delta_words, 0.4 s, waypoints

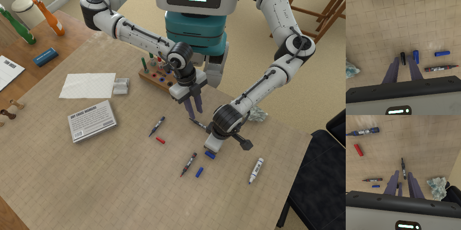R 48 647 317, 20 94 -26, 77 1 64, 29. L 119 715 201, 0 100 -1, -57 -1 -82, 29. Camera 1598, -6 90 43, 100 7 0

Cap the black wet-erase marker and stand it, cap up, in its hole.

R right 0 L right 0 tipaway 0 close 29
